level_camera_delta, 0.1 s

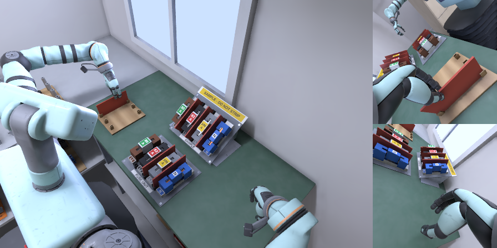R 192 652 255, 0 100 0, 0 0 100, 37, tips 12 14 104, 18 64 105, 3 65 105. L -321 722 795, 0 100 1, -66 -1 75, 0, tips 13 -32 105, 18 -45 105, 3 -45 106. Base. Camera 803, 0 76 66, 100 0 0

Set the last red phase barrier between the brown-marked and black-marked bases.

R500500500500500500499t500500500i500500500m500500500 L500500500500500500499t502484494i499507497m500506498 B500500500
